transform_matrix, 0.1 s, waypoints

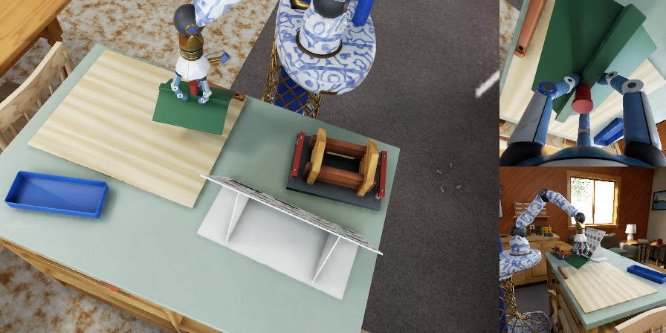R 344 -388 139, 2 1 -100, 98 -18 2, 33, tips 0 -14 150, 23 18 147, -24 19 146. Base. Camera 1101 -265 1022, -51 5 -86, -3 100 7
matrix: 0.183 0.983 0.021 0.344 0.983 -0.184 0.007 -0.388 0.011 0.019 -1.000 0.139; gripper: 0.033; thumb: 0.000 -0.014 0.150; index: 0.023 0.018 0.147; middle: -0.024 0.019 0.146
base: 0.000 0.000 0.000

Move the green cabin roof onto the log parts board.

matrix: 0.175 0.985 0.004 0.326 0.985 -0.175 0.001 -0.440 0.002 0.004 -1.000 0.127; gripper: 0.017; thumb: 0.000 0.003 0.142; index: 0.026 0.009 0.146; middle: -0.027 0.011 0.146
